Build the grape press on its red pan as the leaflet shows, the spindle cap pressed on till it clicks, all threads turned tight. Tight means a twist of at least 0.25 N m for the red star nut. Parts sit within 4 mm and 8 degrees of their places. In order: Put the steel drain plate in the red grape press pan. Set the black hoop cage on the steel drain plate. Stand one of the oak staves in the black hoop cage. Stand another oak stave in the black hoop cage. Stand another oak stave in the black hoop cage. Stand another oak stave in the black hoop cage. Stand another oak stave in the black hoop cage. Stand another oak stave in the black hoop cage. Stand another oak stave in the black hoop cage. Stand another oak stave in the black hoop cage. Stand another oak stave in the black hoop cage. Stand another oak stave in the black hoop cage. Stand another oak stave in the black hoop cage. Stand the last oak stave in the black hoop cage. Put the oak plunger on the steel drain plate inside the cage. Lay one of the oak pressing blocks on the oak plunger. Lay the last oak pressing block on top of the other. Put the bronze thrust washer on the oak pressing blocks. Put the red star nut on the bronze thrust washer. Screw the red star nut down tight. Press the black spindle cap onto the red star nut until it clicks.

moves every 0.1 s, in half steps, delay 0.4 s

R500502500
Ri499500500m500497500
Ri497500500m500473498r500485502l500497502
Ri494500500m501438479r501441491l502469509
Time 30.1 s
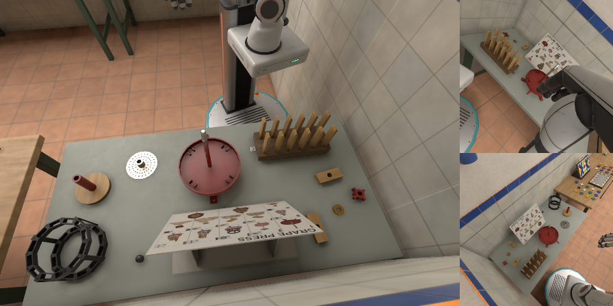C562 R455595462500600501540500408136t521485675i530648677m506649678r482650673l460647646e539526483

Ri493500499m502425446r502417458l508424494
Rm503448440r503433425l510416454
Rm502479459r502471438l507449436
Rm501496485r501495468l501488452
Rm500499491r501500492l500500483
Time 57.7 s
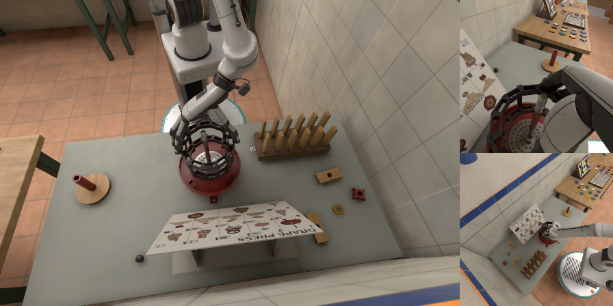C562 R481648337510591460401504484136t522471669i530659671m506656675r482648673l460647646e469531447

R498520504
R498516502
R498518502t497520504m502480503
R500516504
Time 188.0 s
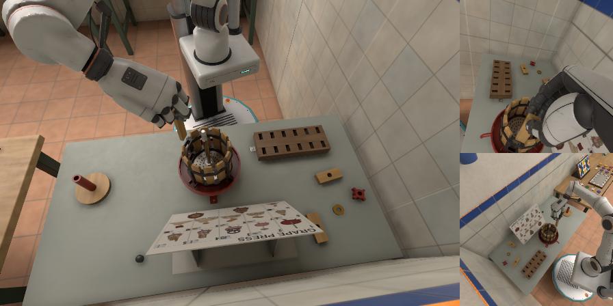C562 R462616346512596525594497466005t521553676i533579678m508579678r486561579l469560572e462536428

R502554500
R502572502
R502582502
R502580502
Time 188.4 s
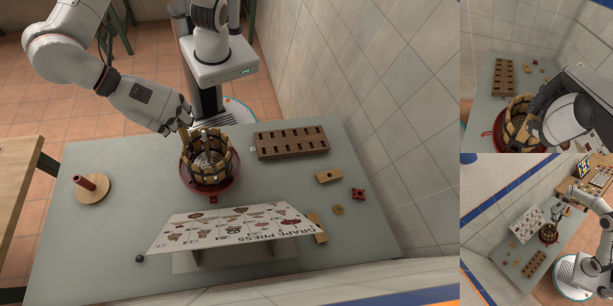C562 R462626345512596525594497466005t521552676i533579678m508579678r486561579l469560572e461538425

R502570500
R500556500
R500544500
R500524502
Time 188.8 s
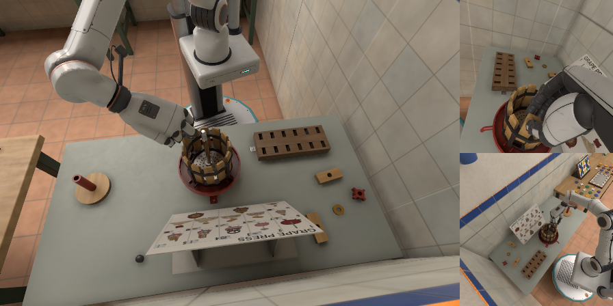C562 R463641346513596526594497466005t521552676i533579678m508579678r486561579l469560572e459541421

R502510502
hold
hold
Rt501519494i498490496m500491496
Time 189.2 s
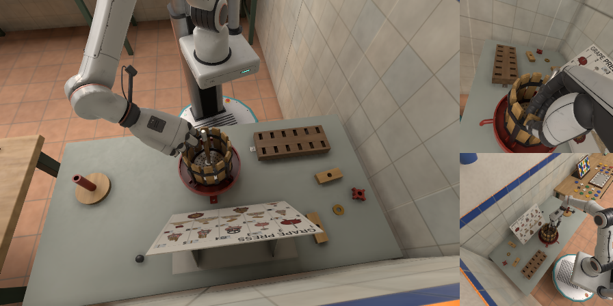C562 R462652345512596525594497466005t521552676i533579678m508579677r486561579l469560572e458543417

R500506502t500506498i499497499m500497499
Rt500499500i500501500m500501500
Rt500499500i500501500
Rt500499500i500502500m500502500
Rt500498500i500502500m500502500
R500500500t500495500i500507500m500507500r500499502l500499502
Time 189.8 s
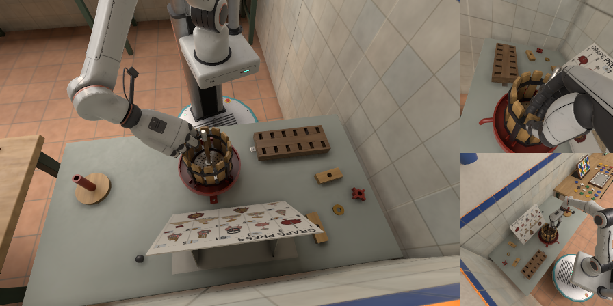C562 R463652345512596525594496466007t521551676i533580678m509580678r486561579l469560572e458543418

R502488500t500493500i500507500m500508500l500500504
R502468500t501496500r500497508l500499505
R500446500r500498505l502497508
R500430500i500501500r500496506
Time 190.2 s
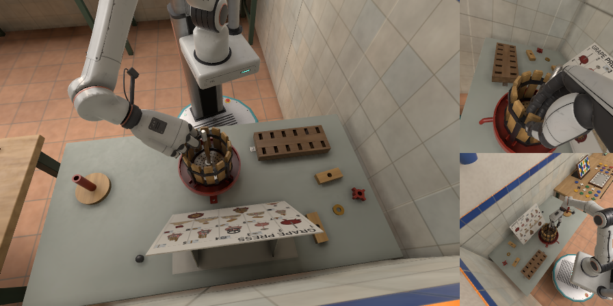C562 R463653346512596525594497466012t521549676i533582678m509582678r486561579l469559572e458543418

R500420502r500497505l501499503
R500420500l500500503
R500432500r500500503
R500448500r500501502
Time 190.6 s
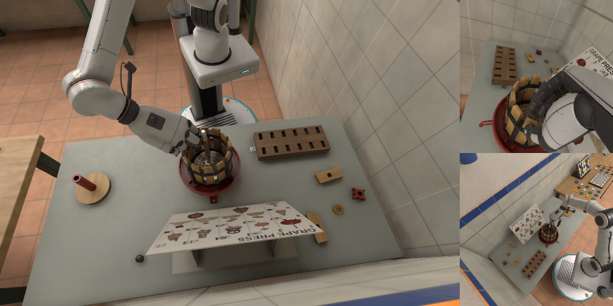C562 R463644345512596525594497466024t521544676i533589678m509590678r486558587l469557580e460540422

R500470502l501499501
Rr500501502
hold
hold
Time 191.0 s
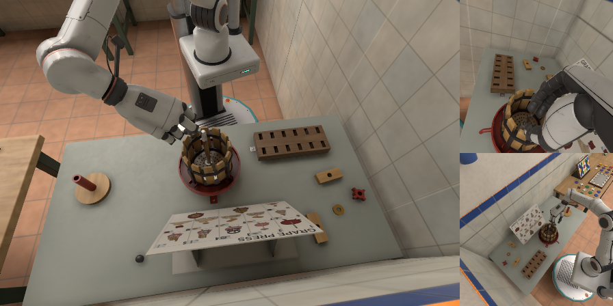C562 R463629345512596524594497466025t521544676i533589678m509590678r486555591l469556584e461538425

R502502500
hold
hold
R502502500
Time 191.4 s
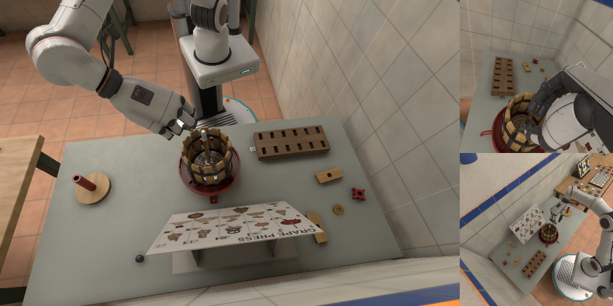C562 R462625346512596525594497466025t521544676i533589678m509590678r486556594l470555585e462537426

hold
hold
R478510495498504500500t500498500i500502500m500502500
R453520488498510502500t500492500i500508500m500508500
R427532483498518502500t500487500i500513500m500513500
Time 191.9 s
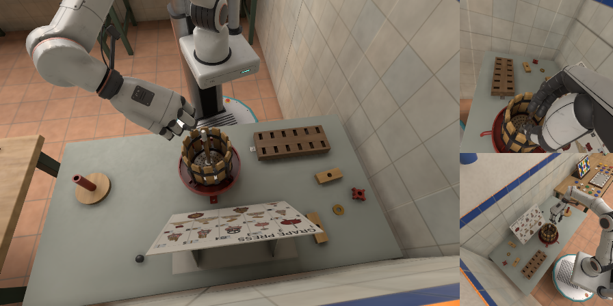C562 R463625345512596525594497466025t521544676i533589678m509590678r486557594l470555585e462537426

R413536478496522504500t500484500i500516500m500516500
R405540476494524504500t500488500i500512500
R403540473494524504500m500506500
R401540473494524506500
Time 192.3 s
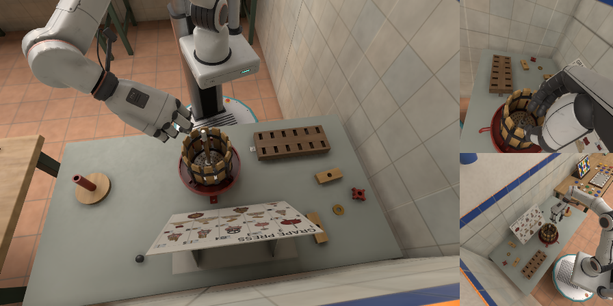C562 R456628343513596523592497461035t521539676i533595678m509595678r486557594l470555585e458539424

R401540473494524508500
R403540473494524506500
R403540475496524506500
R403540473496524508500
